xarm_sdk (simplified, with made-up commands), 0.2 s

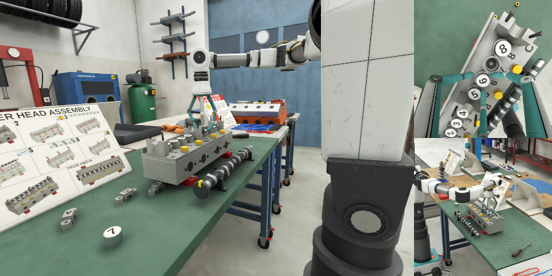R 531 -346 918, 1 0 -100, -100 -5 -1, 49, tips 0 -32 199, 26 16 199, -26 16 199. Base. Camera 49 368 1083, 53 -82 -23, -84 -54 -4
arm.set_servo_cartesian([531.1, -345.6, 918.4, -179.6, 0.1, -87.0])
arm.set_gripper_position(240)
arm.move_thumb(0.0, -31.9, 199.0)
arm.move_index(26.4, 16.2, 198.8)
arm.move_middle(-25.7, 16.2, 199.0)
base.move(0.0, 0.0, 0.0)

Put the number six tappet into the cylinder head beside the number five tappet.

arm.set_servo_cartesian([531.3, -346.3, 923.9, -179.6, 0.2, -87.0])
arm.set_gripper_position(261)
arm.move_thumb(0.0, -32.3, 198.4)
arm.move_index(29.1, 16.6, 199.8)
arm.move_middle(-29.7, 17.1, 200.0)
base.move(0.0, 0.1, 0.0)
